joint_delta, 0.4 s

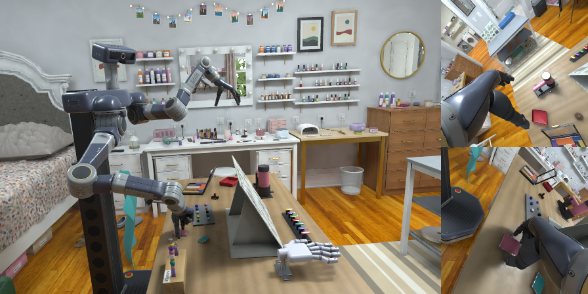R joints 90 59 -107 86 98 -69 -90, 352 -311 15, 0 0 -100, 13 99 1, 34, tips 15 13 124, 15 80 126, 6 43 74, -10 40 66, -21 39 59. L joints -36 99 45 76 -64 -105 -30, 569 167 486, 0 0 -100, -100 0 0, 96, tips 15 12 123, 21 -106 124, 4 -106 125, -13 -107 122, -28 -104 102. Torso joints 607. Base. Camera 546 -1411 595, -1 98 -21, 100 0 -5

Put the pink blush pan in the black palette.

R500499500497500500498481t500513500i500488500m500500500r500500500l500500500 L500500500499500500501500 B500500500
